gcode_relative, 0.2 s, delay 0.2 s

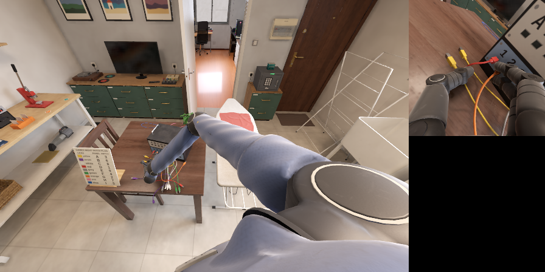R 956 -71 795, 89 -22 -41, 0 -88 47, 40, tips 0 -18 176, 15 46 178, -15 42 177. Base. Camera 127 -47 1731, 61 -39 -69, -54 -84 0

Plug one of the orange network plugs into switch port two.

G91 G1 X1.3 Y0.7 Z1.2 A0.0 B0.0 C0.0 S48.8
